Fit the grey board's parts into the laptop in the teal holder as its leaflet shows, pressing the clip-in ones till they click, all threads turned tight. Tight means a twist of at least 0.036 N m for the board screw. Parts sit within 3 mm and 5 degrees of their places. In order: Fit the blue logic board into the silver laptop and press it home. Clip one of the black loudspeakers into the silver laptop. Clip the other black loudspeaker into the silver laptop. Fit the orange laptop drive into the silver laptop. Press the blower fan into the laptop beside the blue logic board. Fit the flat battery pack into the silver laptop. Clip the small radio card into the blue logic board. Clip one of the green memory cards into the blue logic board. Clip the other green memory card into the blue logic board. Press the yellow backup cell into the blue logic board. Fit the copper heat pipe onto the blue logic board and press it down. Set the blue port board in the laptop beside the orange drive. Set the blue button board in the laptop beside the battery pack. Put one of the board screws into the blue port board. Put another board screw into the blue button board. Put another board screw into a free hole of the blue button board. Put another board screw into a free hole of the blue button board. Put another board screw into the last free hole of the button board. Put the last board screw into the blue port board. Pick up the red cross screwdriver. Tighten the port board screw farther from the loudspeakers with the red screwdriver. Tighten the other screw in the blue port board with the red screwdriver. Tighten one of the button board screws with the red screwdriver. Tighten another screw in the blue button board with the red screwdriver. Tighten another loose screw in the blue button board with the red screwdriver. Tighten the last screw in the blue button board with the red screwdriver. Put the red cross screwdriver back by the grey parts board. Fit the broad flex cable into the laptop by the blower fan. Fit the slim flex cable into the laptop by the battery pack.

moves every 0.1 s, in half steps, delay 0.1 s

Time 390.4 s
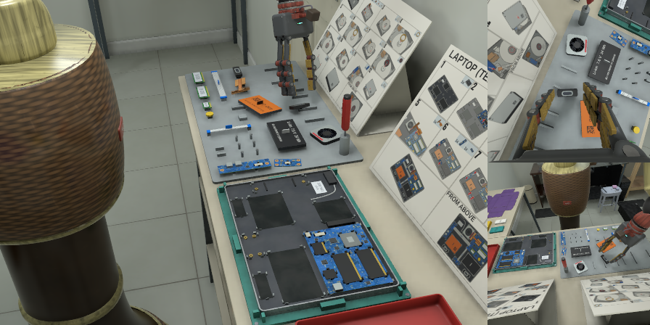C534 R529654561510593466421487441064e466506545

R500508500
R500502494
hold
R498498496
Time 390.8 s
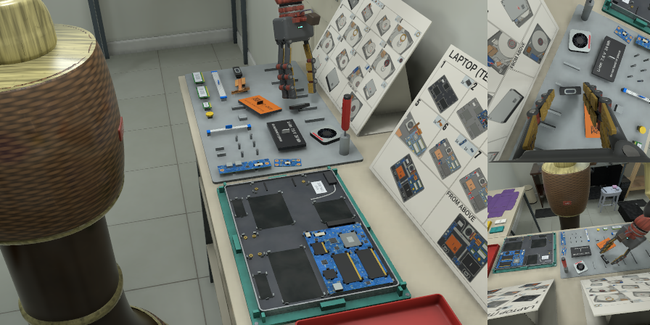C534 R529657562510593466421487441064e467509546

hold
hold
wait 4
R497496494
hold
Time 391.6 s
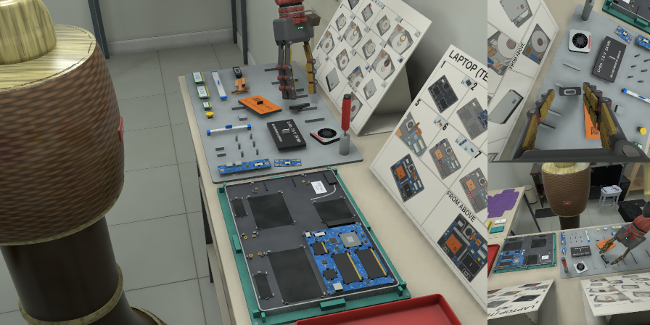C534 R529657561510594466421487441064e467509546

hold
hold
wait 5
R498502496
R498508493499500501500
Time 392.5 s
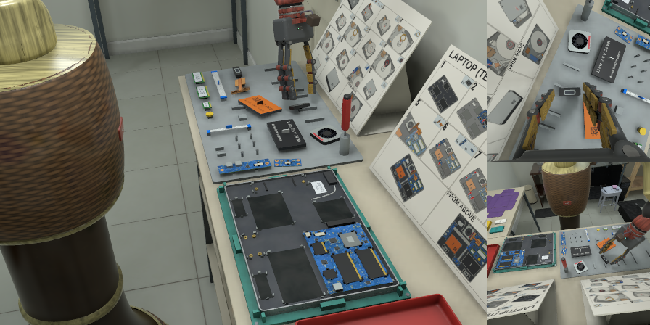C534 R529657561510594466421487441064e467509546

R498516490497500503500
R500518492496498502500
R500514492496498502500
R498508493499500501500
